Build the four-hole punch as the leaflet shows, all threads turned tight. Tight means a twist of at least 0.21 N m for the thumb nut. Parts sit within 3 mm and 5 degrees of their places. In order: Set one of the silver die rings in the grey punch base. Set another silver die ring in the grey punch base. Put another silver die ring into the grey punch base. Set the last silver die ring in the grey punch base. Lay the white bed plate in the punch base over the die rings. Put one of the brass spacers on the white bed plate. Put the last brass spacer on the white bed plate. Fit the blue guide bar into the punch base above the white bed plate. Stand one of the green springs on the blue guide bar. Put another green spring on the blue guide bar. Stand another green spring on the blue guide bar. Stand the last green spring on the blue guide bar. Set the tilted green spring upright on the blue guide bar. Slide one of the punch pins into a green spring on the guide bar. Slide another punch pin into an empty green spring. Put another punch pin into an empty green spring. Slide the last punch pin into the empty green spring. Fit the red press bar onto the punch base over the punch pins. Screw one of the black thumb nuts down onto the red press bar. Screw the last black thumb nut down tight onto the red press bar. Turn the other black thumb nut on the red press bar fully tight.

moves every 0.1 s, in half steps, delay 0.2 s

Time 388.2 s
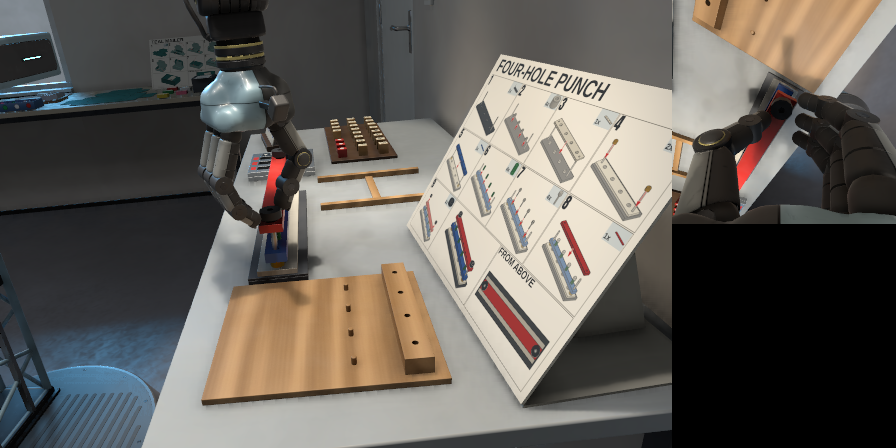C523 R469562410500600500413500450036t500468676i530528677m500527678r470526677e433418491

Rt500502500
Rm500501500
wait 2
R503500497500492500500i500499500r500499500
R508498491500484500500t500503500i500498500m500498500r500498500
R511496488500478500500t500501500i500499500m500499500r500501500
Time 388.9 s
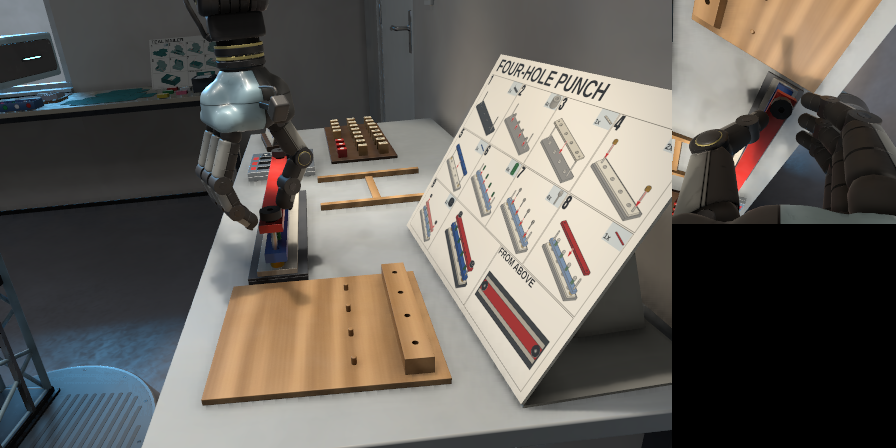C523 R469562411500600500414500450040t500467676i530530678m500530678r470530678e433418491

R512496485500476500500r500501500
R509496490499480498500i500501500m500501500
R506498494499484498500t500501500i500499500m500499500r500499500
R501498497500470500500t500502500e500494494
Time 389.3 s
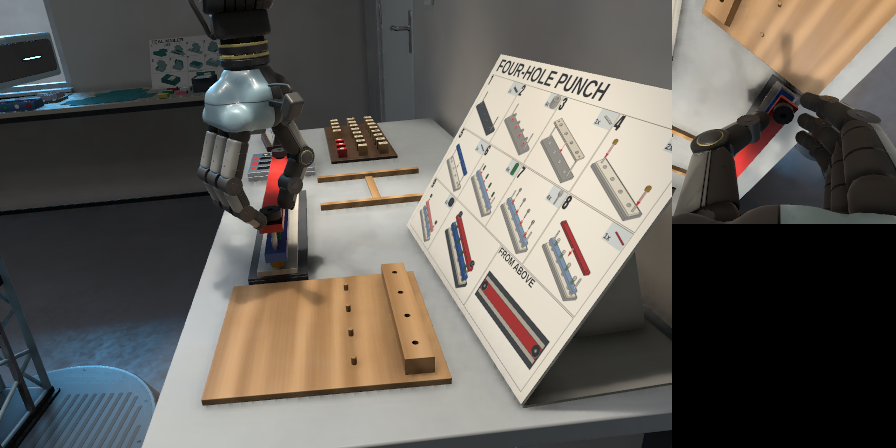C523 R471562408500600500422500437038t500468675i530529678m500529678r470530678e434417488

R500500500500450500500t500501500
R500500500500432500500
R499498498500420500500e492474471
R500498500500414500500i500501500m500501500
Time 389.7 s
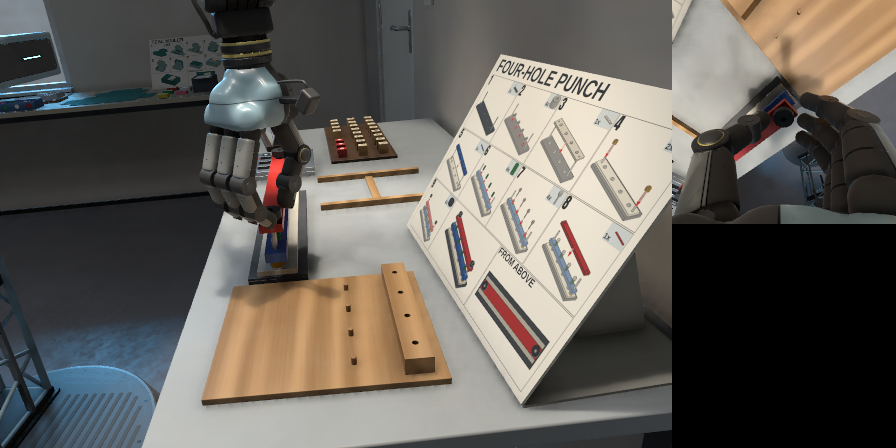C523 R472561408500600500445500417036t500469675i530528678m500528678r470529678e433414484

R500500500500412500500
R500500500500410500500e490472463
R499500498500410500500
R500502500500418500500
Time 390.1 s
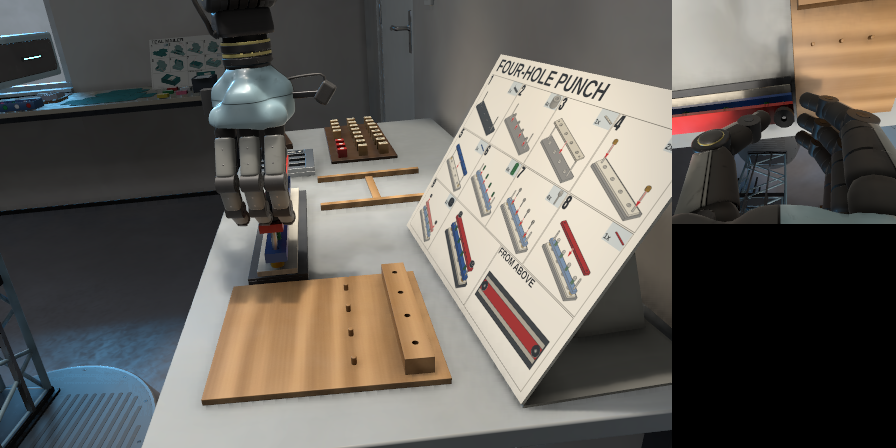C523 R472561407500600500506500400036t500469675i530529678m500529678r470529678e431408476

R500504500500432500500
R500504500500456500500
R500502500500480500500
hold
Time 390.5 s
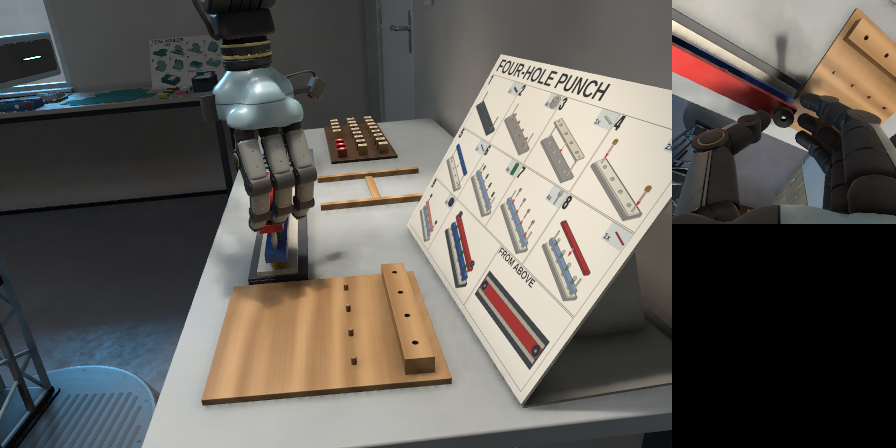C523 R472562407500600500555500417037t500469675i530529678m500529678r470529678e430405470

hold
hold
R499500503500502500500t500503500i500496500m500496500r500496500
Rt500506500i500493500m500493500r500493500e501502510
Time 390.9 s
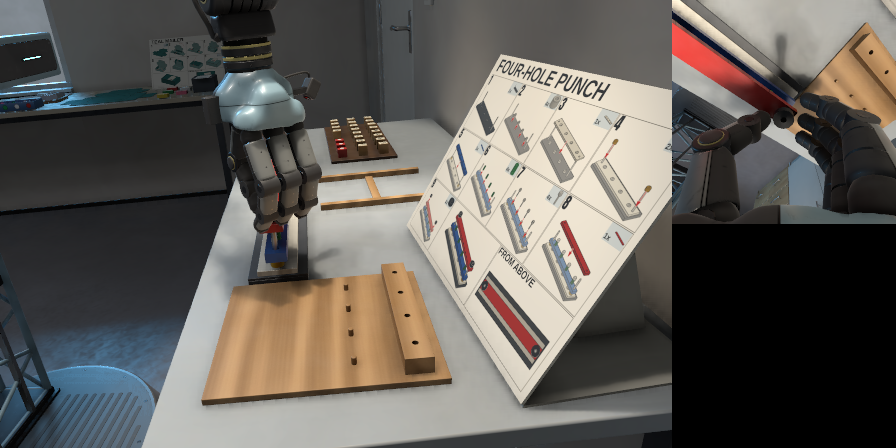C523 R472562407500600500562500422037t500469675i530529678m500529678r470529678e429404468

R499500503500504500500t500509500i500490500m500490500r500490500
Rt500501500i500499500m500499500r500499500
R498500501500502500500t500504499i500499499m500498499r500499499
R498500501500502500500t500512495i500495498m500493497r500496498
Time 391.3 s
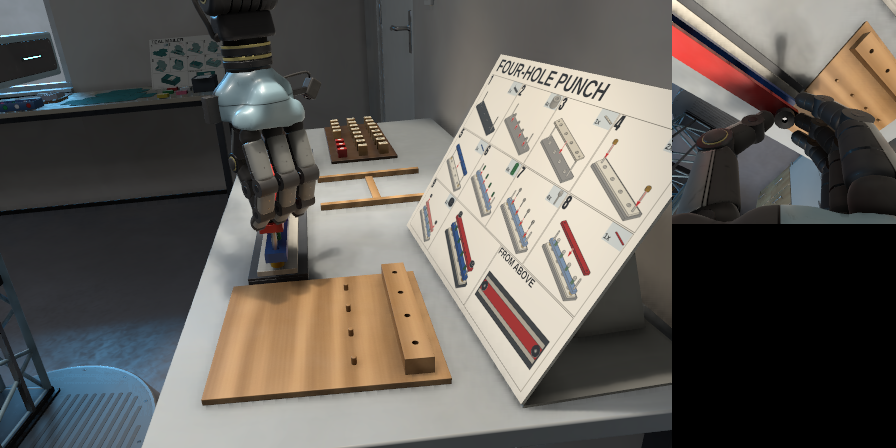C523 R472562408500600500561500421026t500475675i530522678m500524679r470521678e430404469

Rt500521491i500490496m500488496r500490496
R500500500500506500500i500490497m500487496r500490497
R500498500500526500500t500519492i500492497m500484495r500491497
R502498499500546500500t500518493i500495499m500482495r500495499
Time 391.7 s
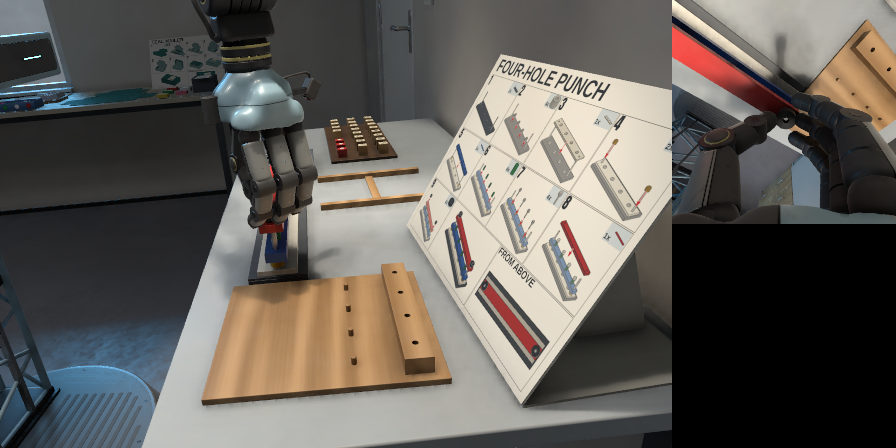C523 R471562408500600500559500419023t500480674i530514675m500526678r470514675e430404470

R502498499500556500500t500518493
R504500499500554500500i500498500m500480494r500498500
R506500498499534498500t500518493i500498500m500479493e505514520
hold
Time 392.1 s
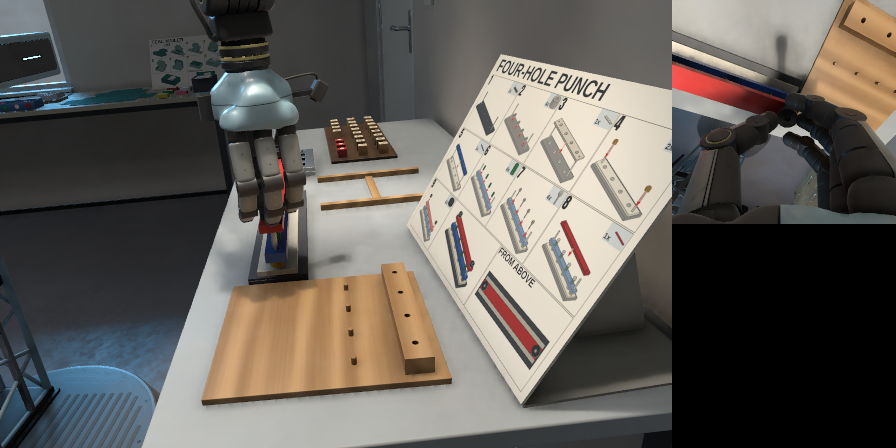C523 R471562409500600500531500405022t500481674i530510674m500526679r470510674e430406473

R508498497500504500500t500517493m500480494
Rt500516494i500500501
Rt500515494i500501501m500481494r500501501
hold
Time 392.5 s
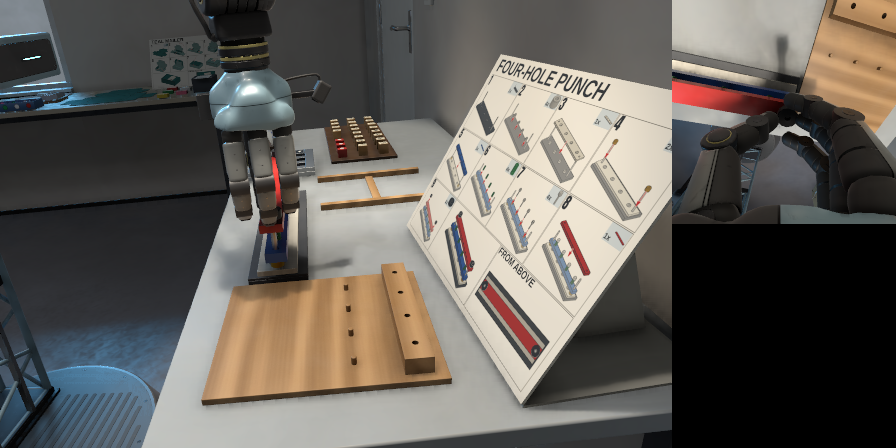C523 R471562409499600500522500402022t500481674i530508674m500526679r470508674e431408476

Rt500514495i500501500r500501501
Rt500513495i500502500m500482494r500501500
Rt500510496i500501500m500486496
Rt500503499m500495499
R507500496499502498500t500500499i500499500m500501500
R505500496499504498500t500500499i500499500
Rt500500499i500501500m500501500r500501500
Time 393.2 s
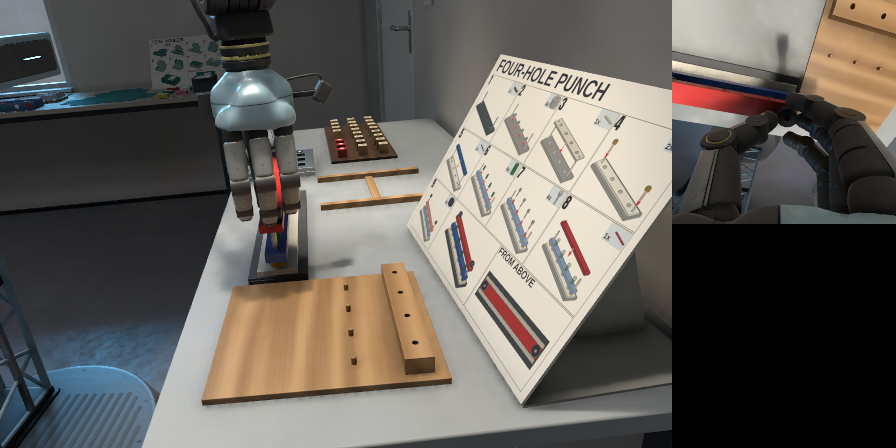C523 R471562409499600500522500402024t500479675i530510675m500526679r470510674e431408476

R503500497500502500500m500501500r500502500
R503500497500502500500t500498500i500504500m500503500r500504500
R501500496500504500500t500493501i500511502m500506500r500511502
R501500497500502500500t500491501i500515502m500505499r500514502
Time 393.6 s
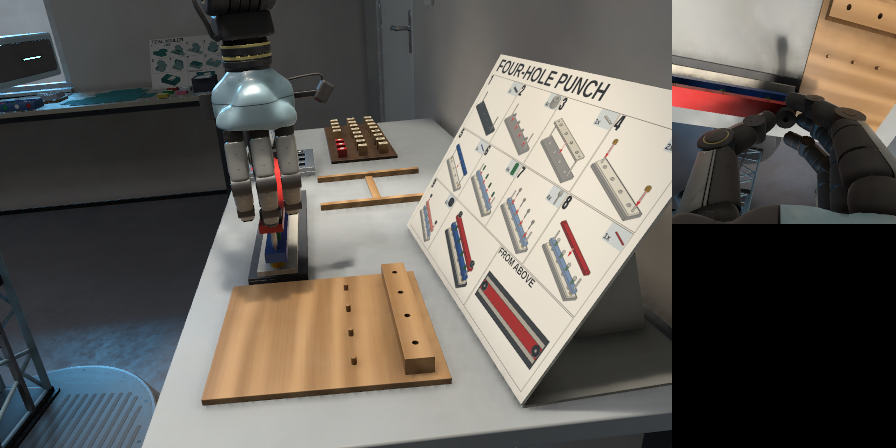C523 R472562408500600500519500402028t500477674i530511675m500528679r470512674e431408476

R500498500500490500500t500490501i500513502m500502499r500513502
R500494500500478500500t500495501i500509502m500498499r500508502
R500498500500472500500t500499501m500497500r500504502
R500504500500474500500t500502500m500497500r500502501
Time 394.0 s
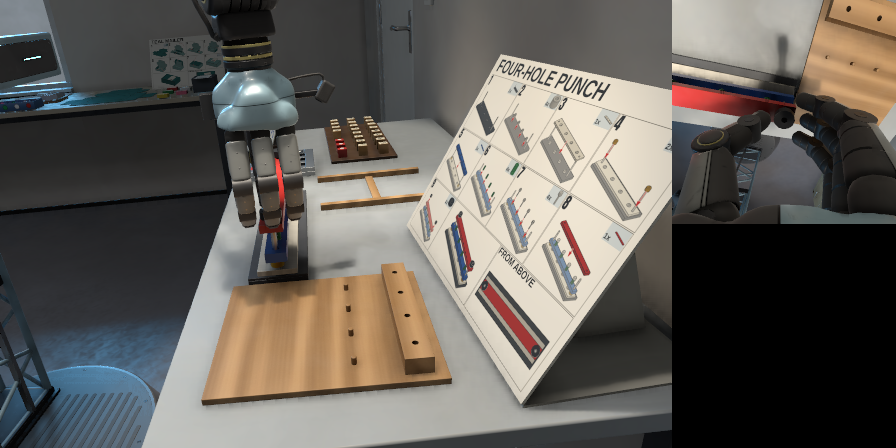C523 R472562408500600500523500403041t500468675i530525677m500532678r470525677e431408475

R500504500500484500500t500502500
Ri500501500r500501500
hold
hold
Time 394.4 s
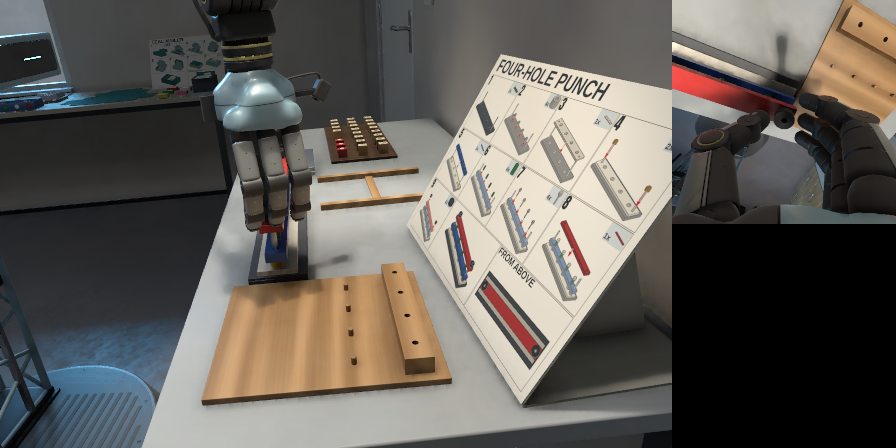C523 R472562408500600500538500408037t500469676i530528678m500529678r470528678e431406473

R498502501t500501500i500498500m500498500r500498500
R498500501500502500500t500505500i500495500m500494500r500495500
R498500501t500508500i500492500m500491500r500491500
R498500501500502500500t500511500i500490500m500490500r500490500
R498500501500502500500t500505500i500495500m500500499r500495500
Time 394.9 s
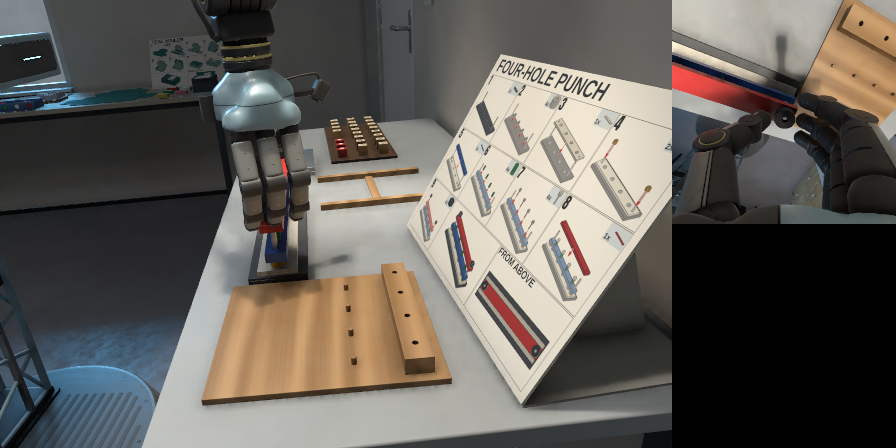C523 R472562408500600500537500407031t500471676i530525678m500526678r470526678e430406473

R499500503500502500500t500499500i500495500r500496500
R501502502500502500500t500508497i500498499m500491498r500497499
R500500500500506500500t500517493i500494497m500485496r500493497
R500500500500526500500t500522491i500491496m500483495r500491496
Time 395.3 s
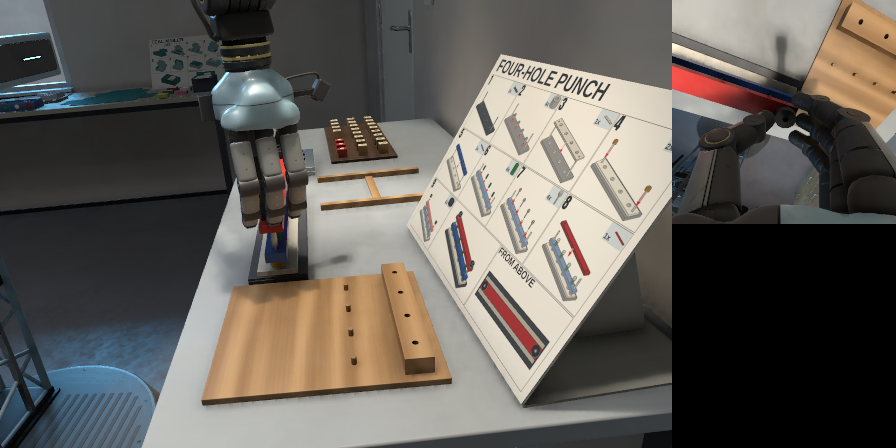C523 R472562408500600500536500407027t500476676i530517678m500526678r470518678e430406473

R500500500500546500500i500493497e507516525
R502500499500554500500m500482495
R504498499500552500500t500518493i500498500
R501498497500534500500t500515494i500499500r500499500
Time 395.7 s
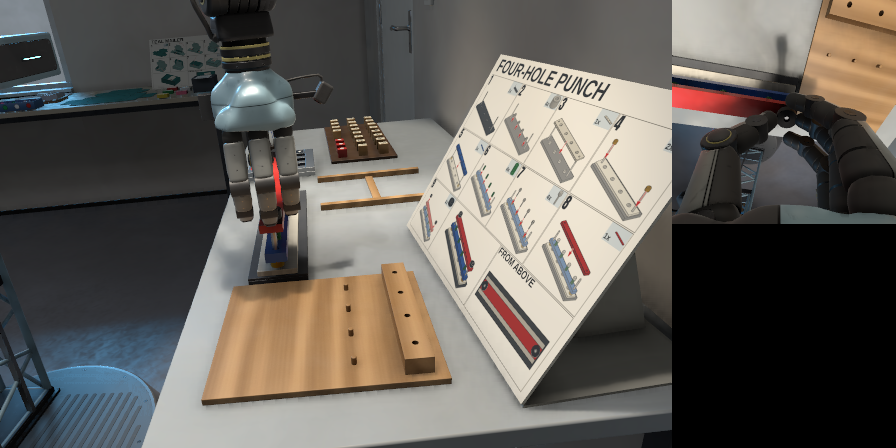C523 R471562409500600500514500401022t500480675i530510674m500525679r470510674e431408476

Ri500500501r500500501
Rt500512495i500501501r500501501
Rt500511496i500502501m500482494
Rr500501500
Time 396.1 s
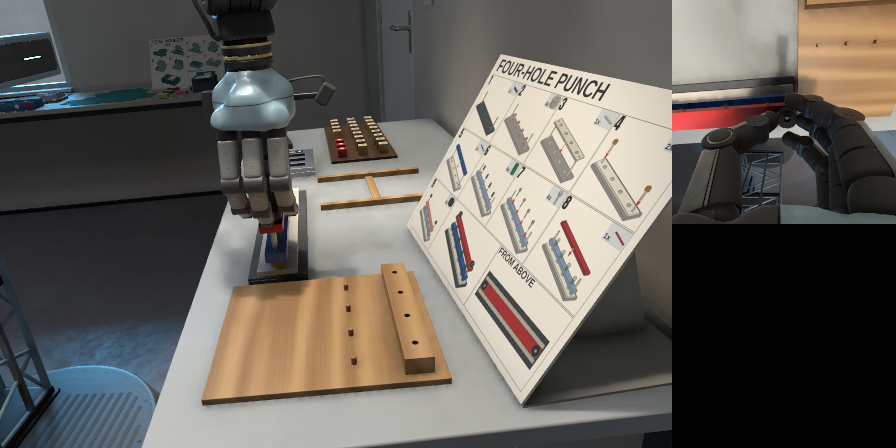C523 R472562409500600500494500400022t500481675i530510675m500526679r470509675e432410479

Rt500510496r500502500
Rt500510497m500483495
Ri500501501m500484495r500501501
R499500496500506500500
R501502497500524500500t500510496i500501500e505512513
R501502497500546500500
R501502497500556500500
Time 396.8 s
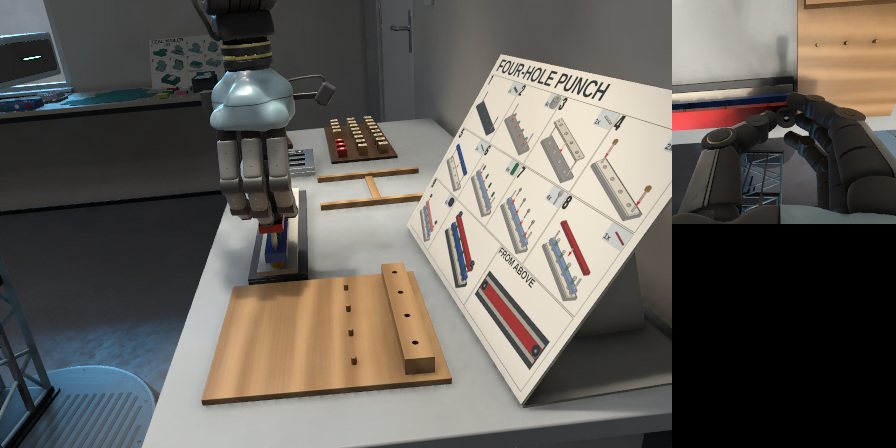C523 R472562408500600500491500400022t500480675i530512676m500525679r470511676e432411480

R501502497500554500500t500510496i500501500m500485495r500501500
R503500497500534500500e506516517
hold
R506502494497504499500t500511496r500499500
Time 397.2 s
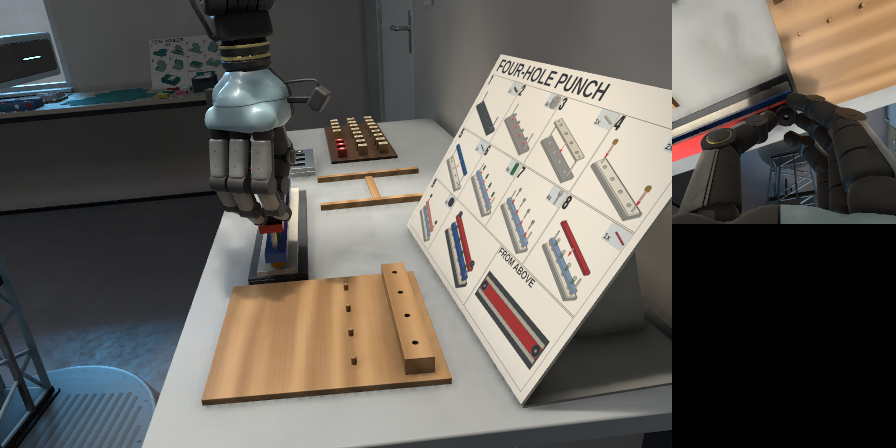C523 R471562409500600501456500410022t500479675i530512676m500524679r470511676e433414484

Ri500499500m500485496
Rt500512496
hold
hold
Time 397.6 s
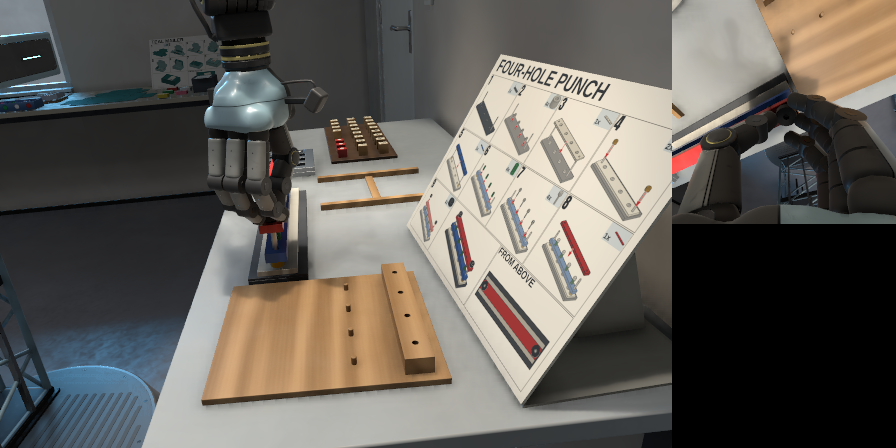C523 R471562409500600500454500411022t500479675i530512676m500524679r470511676e433414485

Rt500506498m500493498
Rt500500499m500499500
Rt500499500i500501500m500501500r500501500
Ri500502500
Rt500501500m500501500r500502500
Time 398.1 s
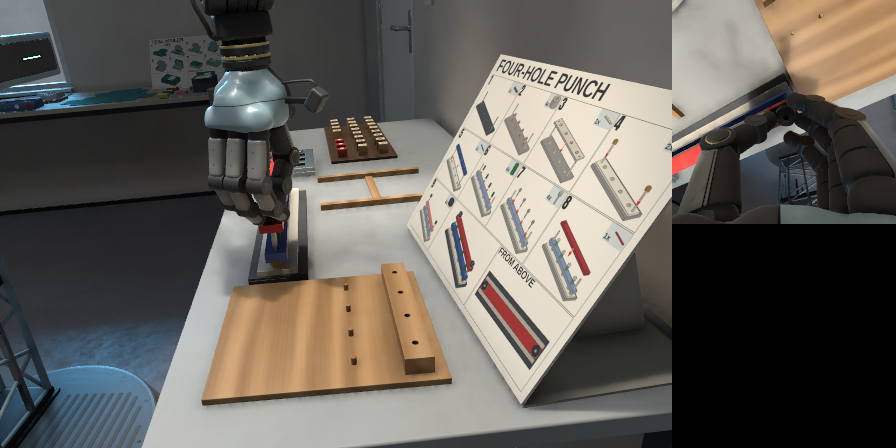C523 R472562408500600500454500411025t500477675i530512676m500525679r470511676e433415485

Rt500500499i500502500r500502500
Rt500497499i500506500m500505499r500506500
Rt500491500i500513502m500508499r500514502
Rt500489500i500515502m500506499r500515502
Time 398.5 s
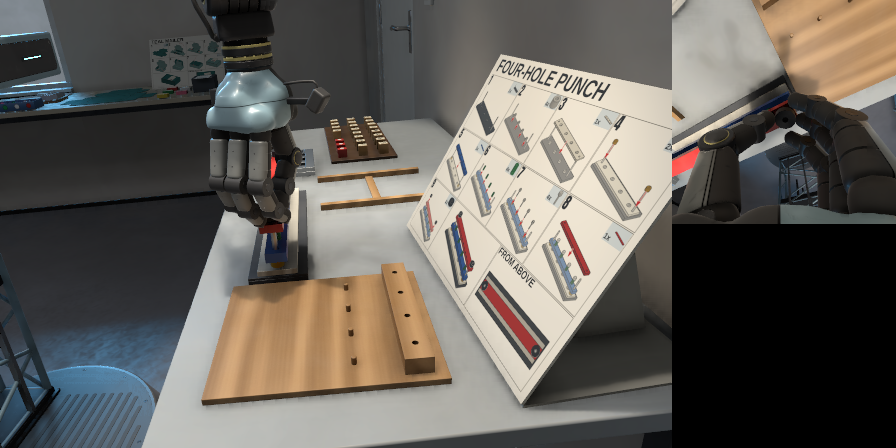C523 R472562408500600500454500411028t500475675i530514676m500526680r470513676e433415485

Rt500492501m500502500r500512502
Rt500498501i500506501m500498500
Rt500501500r500504500
Ri500502500r500502500
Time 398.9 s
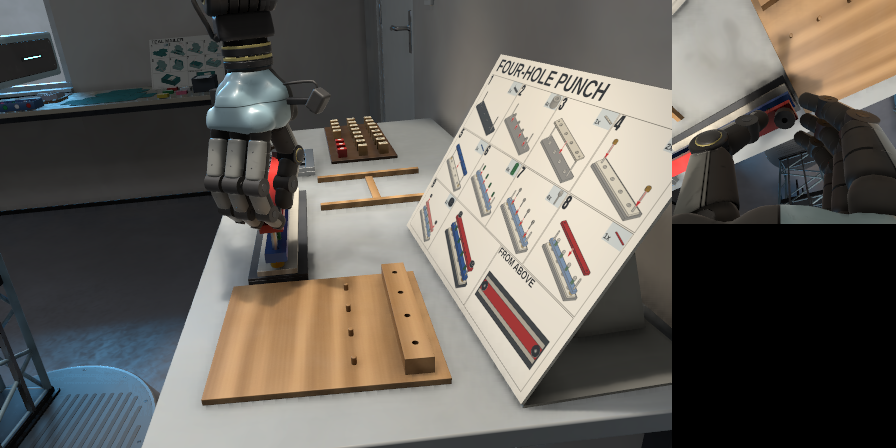C523 R472562408500600500454500411042t500466676i530529678m500531679r470529678e433415485

Rt500501500i500501500
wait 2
R500486500
R498468501
R496440501
R491418503t500499500i500502500m500501499r500502500
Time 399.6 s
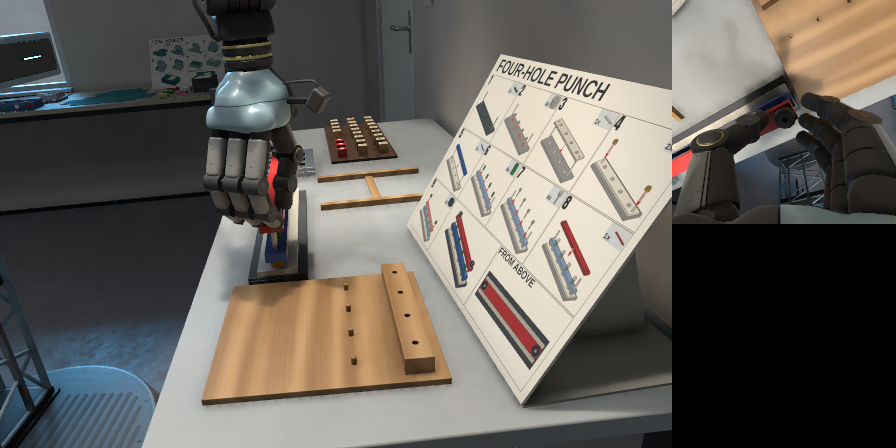C523 R472561408500600499454500411040t500467676i530530678m500530679r470530678e433414485

R469408509t500495500i500505500m500505499r500505500e448440520
R447414518t500492500i500509500m500508500r500508500e437434526
R426430523t500489500i500511500m500511500r500510500e431434526
R414446527501500502500t500488500i500511500m500511500r500511500e429438522
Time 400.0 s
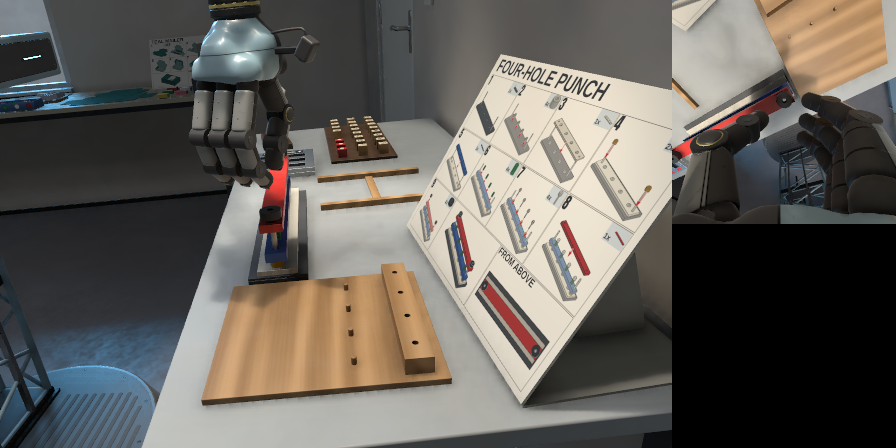C523 R469545409501600500454500411042t500466676i530532678m500532678r470532678e424403488

R418458526e434446518
R427466523t500495500e439454515
R441474518e451464512
R454480514e461474509
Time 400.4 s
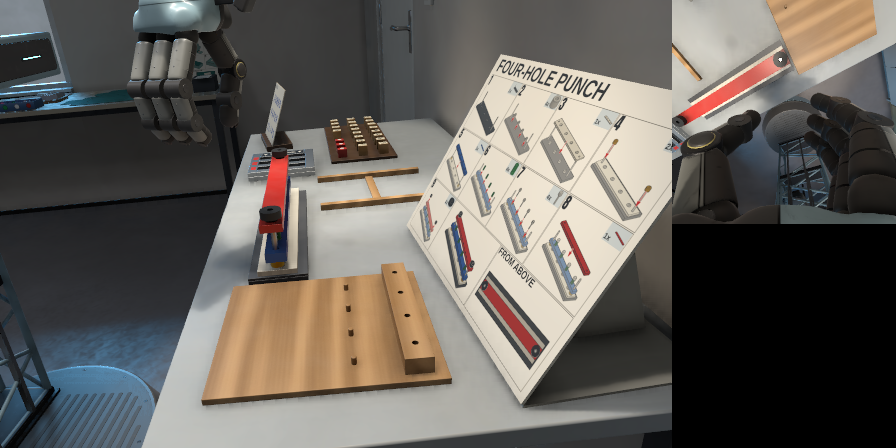C523 R450532415501600500454500411067t500454676i530544678m500544678r470544678e405386493

R470486510e475484507
R481492507e485492505
R492496503e495498504
hold
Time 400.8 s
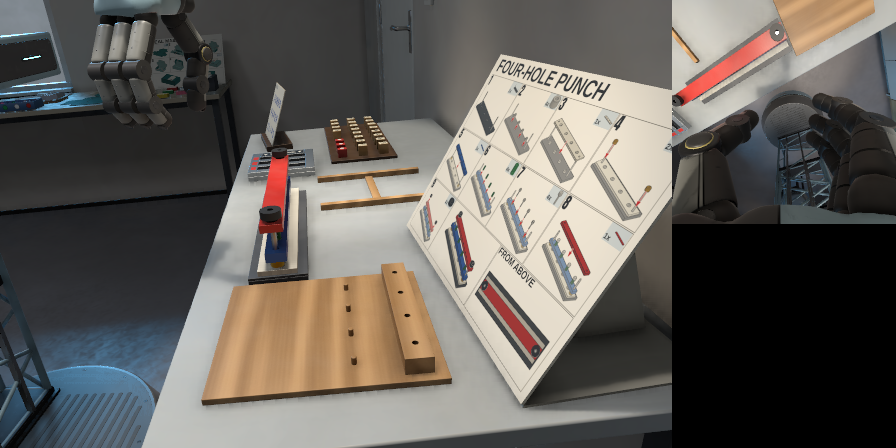C523 R442528418501600500453500411069t500453676i530545678m500545678r470545678e399382494

R500500500
hold
hold
hold
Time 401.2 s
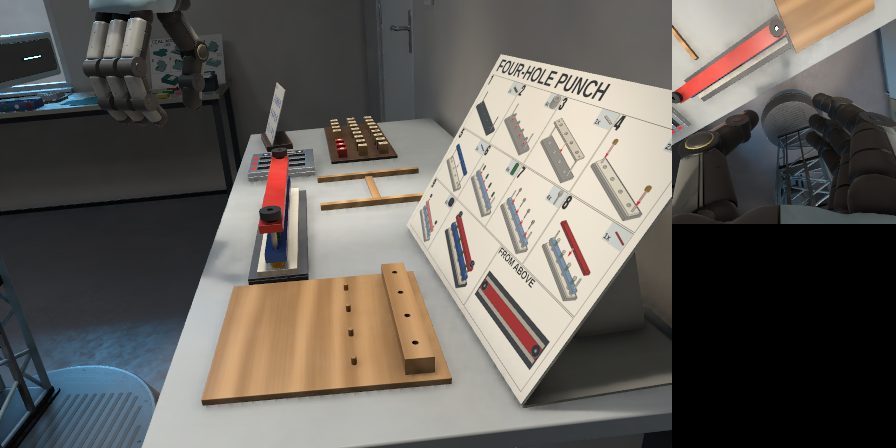C523 R441527418500600500454500411069t500453676i530545678m500545678r470545678e398382494

hold
hold
hold
hold
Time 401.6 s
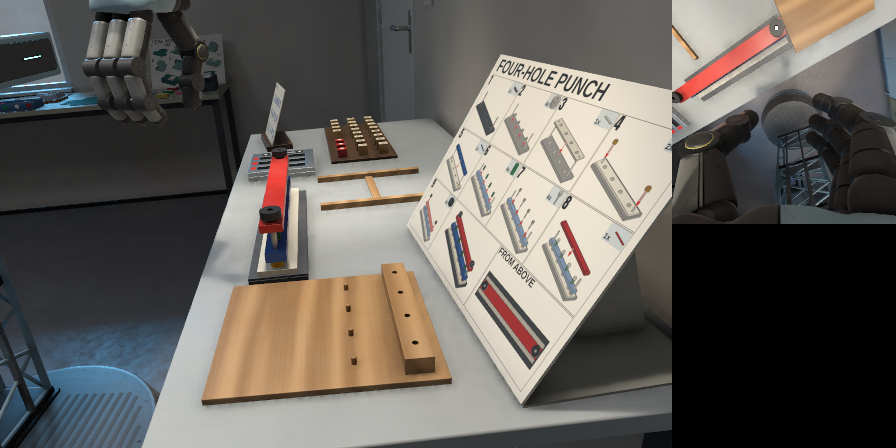C523 R441527418500600500454500411069t500453676i530545678m500545678r470545678e398382494

hold
hold
hold
hold
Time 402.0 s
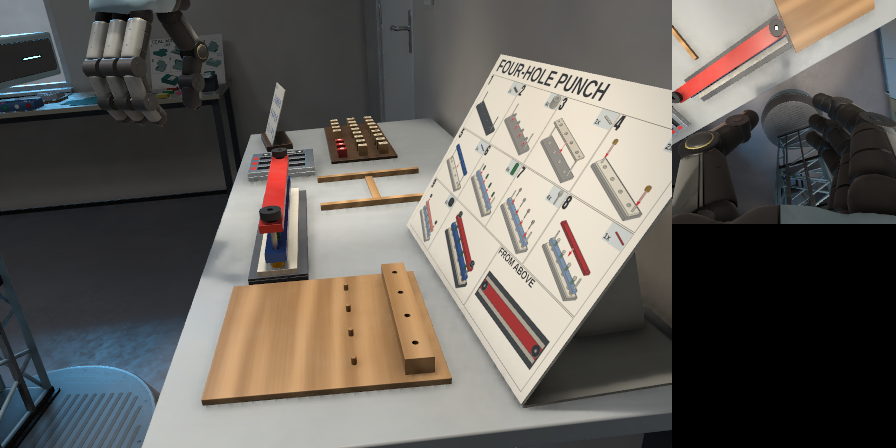C523 R441527418500600500454500411069t500453676i530545678m500545678r470545678e398382494

done
